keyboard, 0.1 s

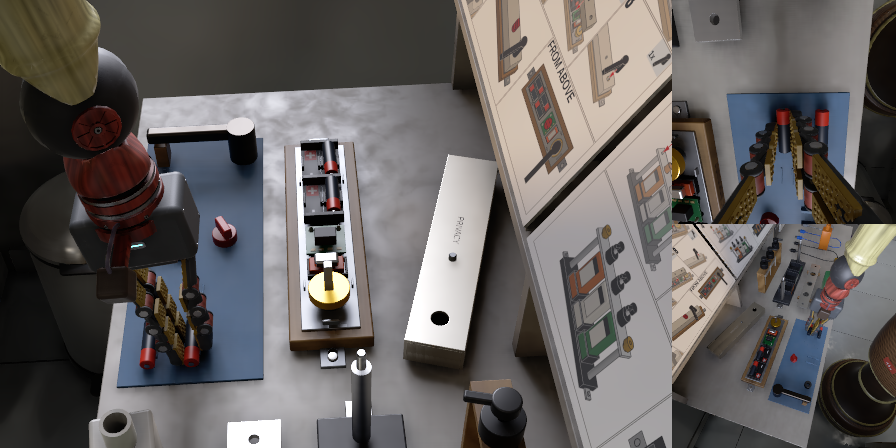R -152 684 521, 14 99 0, -99 14 -6, 13. Camera 707, -1 72 69, 100 2 0

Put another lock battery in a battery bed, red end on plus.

> d1 r10 w2 e2 x6
